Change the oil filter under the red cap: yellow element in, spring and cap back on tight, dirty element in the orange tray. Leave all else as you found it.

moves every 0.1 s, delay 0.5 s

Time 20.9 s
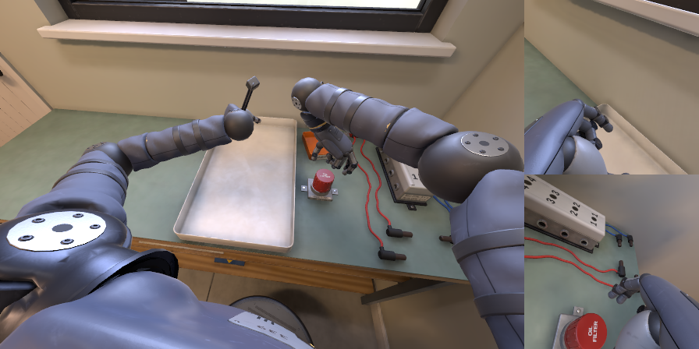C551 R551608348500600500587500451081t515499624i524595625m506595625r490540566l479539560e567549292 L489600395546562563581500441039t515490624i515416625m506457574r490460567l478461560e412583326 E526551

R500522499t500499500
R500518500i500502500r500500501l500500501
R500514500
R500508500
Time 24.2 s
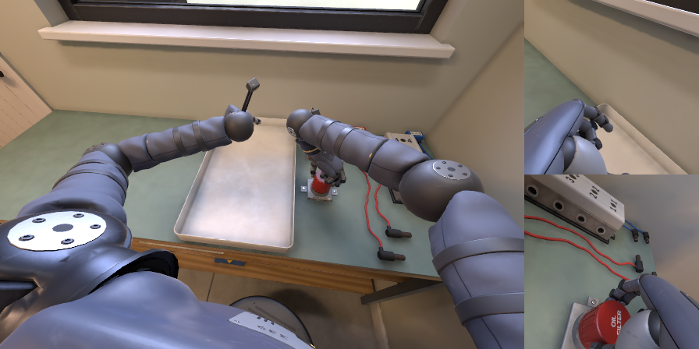C551 R551626348500600500592500462049t520515625i524579625m505579625r490540558l479540552e568562291 L489600395546562563581500441039t515490624i515416625m506457574r490460567l478461560e412583326 E526551

R501496499501450500500
R502496499501450500500
R502496500500451500500
R503496500500451500500t502534491i497485497
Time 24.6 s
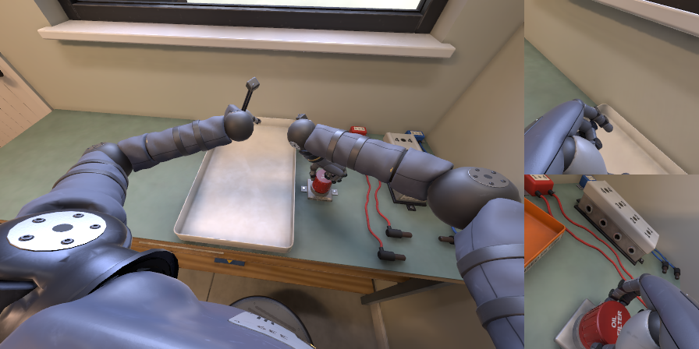C551 R551626348500600500599500511049t517515625i525578625m505580625r490541556l478541551e579562288 L489600395546562563581500441039t515490624i515416625m506457574r490460567l478461560e412583326 E526551

R503496500500451500500e530489477
R503496501500454500500e523487481
R503497501500458501500e516489486
R503497502500462501500
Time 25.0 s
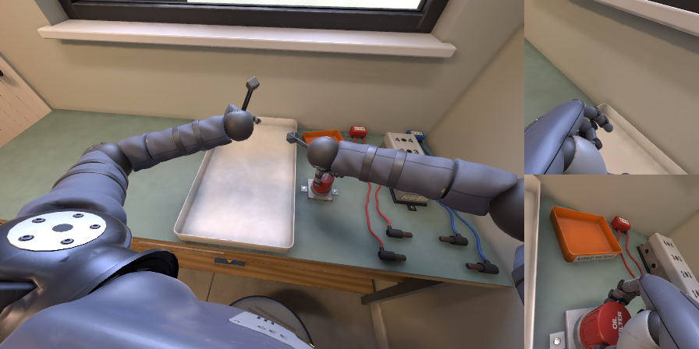C551 R550626348500600500564500577049t514514624i525577625m505579625r490543556l478542551e597558280 L489600395546562563581500441039t515490624i515416625m506457574r490460567l478461560e412583325 E526551

R503497502500466501500
R503496503501469501500
R503496503501471501500
R503496504500470501500e498522500
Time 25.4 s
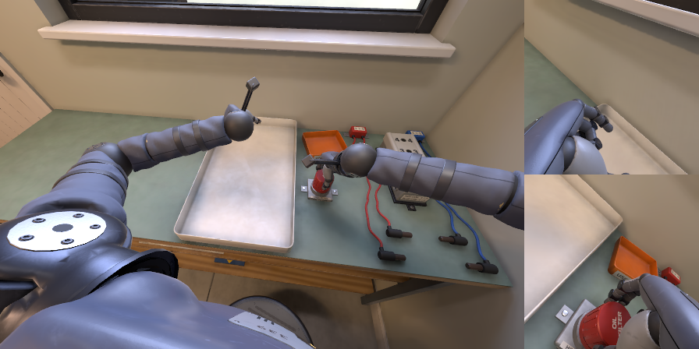C551 R550626347501600499496501600050t515514625i525577625m505579625r490543556l478542551e609555271 L489600395546562563581500441039t515490624i515416625m506457574r490460567l478461560e412583326 E526551

R502496504500468500500e492533504
R502496504500466500500
R502497504500461501500
R502497504500456501500
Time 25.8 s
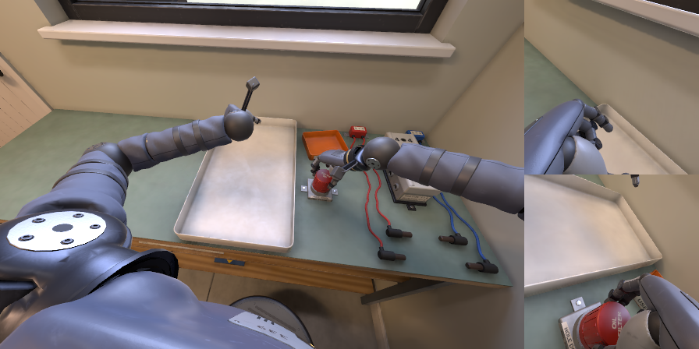C551 R550626347501600500445501584050t516514625i525577625m505579625r490543556l478542551e612553268 L489600395546562563581500441039t515490624i515416625m506457574r490460567l478461560e412583326 E526551

R501496504500453500500
R501496504499452500500t497534491i497483497m501483495
R500496504499457501500
R499496503500466501500
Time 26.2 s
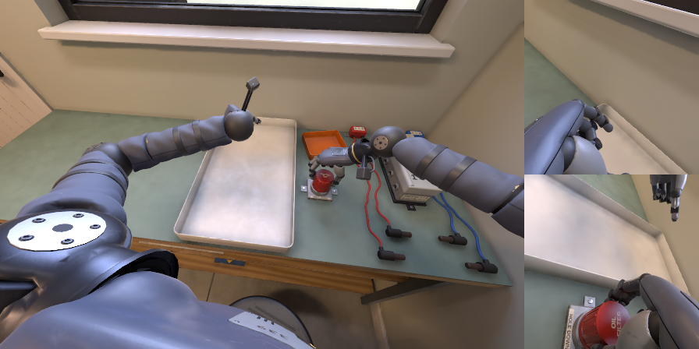C551 R550626347501600500412501548050t517514625i525578625m506579625r490543556l478542551e609565269 L489600395546562563581500441039t515490624i515416625m506457574r490460567l478461560e412583326 E526551

R499496503500480500500
Rt496533492
R499496503500499500500
R499496503500500500500
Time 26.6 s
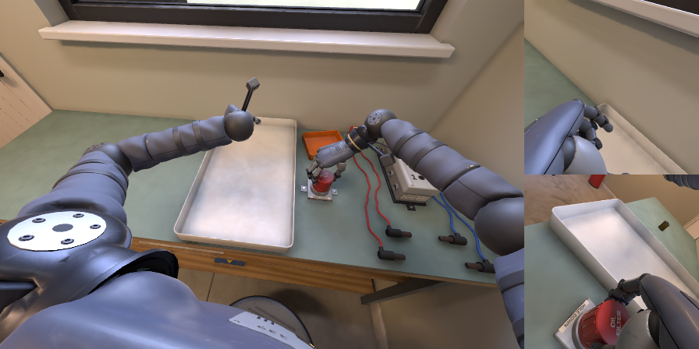C551 R551626347501600500402501480050t518515625i525579625m506579625r490543556l478542551e592569281 L489600395546562563581500441039t515490624i515416625m506457574r490460567l478461560e412583326 E526551

hold
Rt497526494i497485497m500484496
R498497503t498510499i499494500m500494499
R498498503500502500500t500499500i500501500m500501500
